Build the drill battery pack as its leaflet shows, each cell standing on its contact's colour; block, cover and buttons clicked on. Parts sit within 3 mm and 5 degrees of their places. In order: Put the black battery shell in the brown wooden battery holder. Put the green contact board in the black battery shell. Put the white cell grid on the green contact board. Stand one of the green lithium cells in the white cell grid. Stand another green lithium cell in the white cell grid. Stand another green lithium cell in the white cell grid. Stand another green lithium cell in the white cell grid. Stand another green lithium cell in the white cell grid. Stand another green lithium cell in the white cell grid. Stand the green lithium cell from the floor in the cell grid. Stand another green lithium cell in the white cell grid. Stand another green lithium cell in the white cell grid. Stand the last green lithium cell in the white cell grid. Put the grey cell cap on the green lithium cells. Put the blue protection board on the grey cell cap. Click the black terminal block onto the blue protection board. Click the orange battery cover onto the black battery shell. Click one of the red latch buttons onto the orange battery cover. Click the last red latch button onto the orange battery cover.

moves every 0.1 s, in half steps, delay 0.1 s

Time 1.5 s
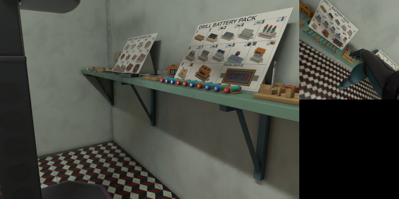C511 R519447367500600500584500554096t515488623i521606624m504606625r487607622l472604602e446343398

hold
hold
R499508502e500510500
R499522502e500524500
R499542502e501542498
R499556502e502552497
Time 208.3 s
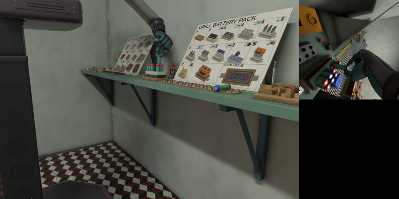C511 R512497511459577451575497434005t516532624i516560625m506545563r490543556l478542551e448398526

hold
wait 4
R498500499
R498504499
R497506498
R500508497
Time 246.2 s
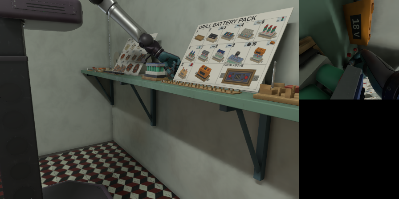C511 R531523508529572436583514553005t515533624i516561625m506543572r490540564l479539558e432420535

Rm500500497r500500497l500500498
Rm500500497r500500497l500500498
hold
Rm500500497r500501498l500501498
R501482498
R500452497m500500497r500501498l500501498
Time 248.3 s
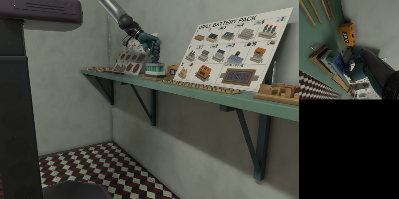C511 R506500514529572437584513553005t515533624i516561625m507545563r490543556l478542551e410391531

hold
hold
R498500496502500497500
R498502496504498491500
R496504495507498488500
R496502495507496488500
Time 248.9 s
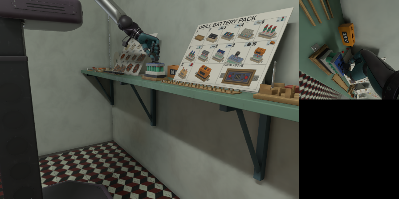C511 R506500514531572438584510553005t515533624i516561625m507545563r490543556l478542551e407394532

R498500496
R500498497504498495500
hold
hold
hold
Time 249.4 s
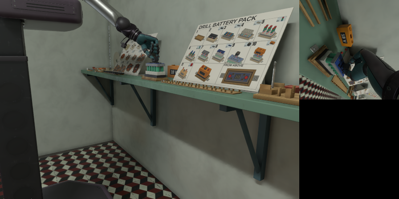C511 R506500514535572440583505555005t515533624i516561625m507545563r490543556l478542551e399402533

R500500497
R500502497
R500506497
R498508499500502500500
R498510499
R498512499500504500500
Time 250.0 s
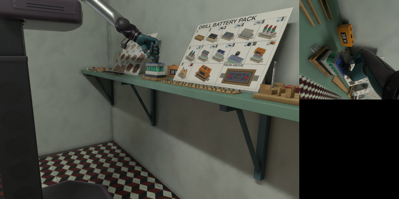C511 R506501514535572440583505555005t515533624i516561625m507545563r490543556l478542551e399403534

R500512497
R500514497500504500500
R500516497
R500518497
R500522497500502503500t510538480
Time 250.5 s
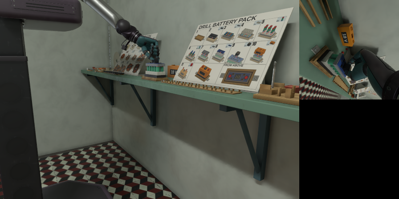C511 R506503514534572439585504553005t512533624i515561625m507545563r490543556l478542551e400404534

R498524499500504503500t508538480
R498528499
R500500497502500501500
hold
hold
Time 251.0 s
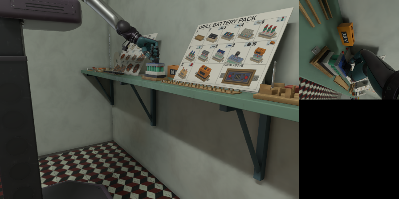C511 R506503515533572438586504550004t510534623i515561625m507545563r490543556l478542551e402403534

R501500496499498502500
hold
hold
R499500494499502502500
Rt506530487i506470486
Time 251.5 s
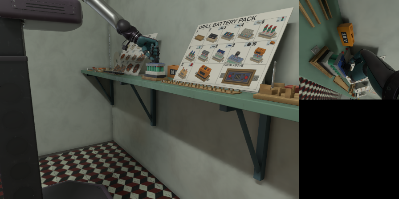C511 R506503515533572439586504552005t512533623i515561625m507545563r490543556l478542551e401403534

Rt502511497i502489497
R498500496t500499500i500501500
Rt500497500i500503500
Rt500496500i500505500
Rt502494500i500505500m500499505r500498503l500498504
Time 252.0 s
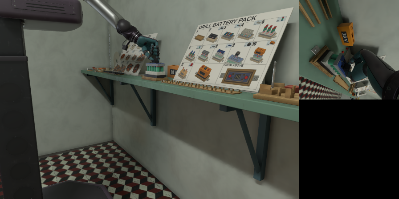C511 R506503514532572438586505551009t512531624i515564626m507545563r490543556l478542551e402402534

Rt503496501m500499504r500499503l500499503
Ri500501500m500500506r500498506l501498506
Rm500500506r500500504l500500503
Rt501501500m499500506r500500504l500500503
Rm500499504r500500502l500500502
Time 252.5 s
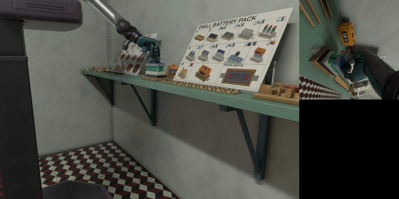C511 R506503514532572438586505551015t514526625i515568626m507544570r490541562l478540556e402402534

Rm500500502r500500502
hold
Rr500499502l501500501
hold
R500488497m500500501
R500466497
R514450508510500503500
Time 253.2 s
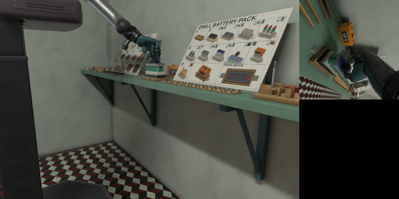C511 R506502514532572438586505551014t515526625i516568626m507543574r490540566l479540559e402402534

R539446527526498509500
R566452545541498516500t500488500i499511500
R585458557551498521500t500482500i499518500
R591472562556498522500
R593492563559498522500
